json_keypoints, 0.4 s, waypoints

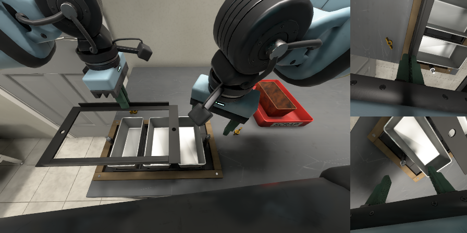R 370 -118 106, 5 -3 -100, 56 83 1, 76. L 458 111 117, 0 0 -100, -100 8 0, 4. Base. Head -6 53. Camera 212 -8 363, 60 -6 -80, -11 -99 0
{"right": {"points": [364.1, -114.5, 225.9, 343.5, -157.7, 105.8, 397.0, -77.8, 106.4]}, "left": {"points": [457.7, 111.1, 237.1, 446.5, 111.9, 117.0, 470.0, 110.0, 117.1]}, "base": [0.0, 0.0, 0.000], "head": [-0.106, 0.929]}

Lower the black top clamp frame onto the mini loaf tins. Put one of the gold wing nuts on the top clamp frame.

{"right": {"points": [380.4, -198.3, 225.3, 344.3, -230.1, 105.3, 418.9, -169.5, 105.3]}, "left": {"points": [449.9, 26.3, 234.1, 439.7, 26.7, 114.1, 459.8, 25.0, 114.1]}, "base": [-0.1, 0.0, 0.000], "head": [-0.104, 0.929]}
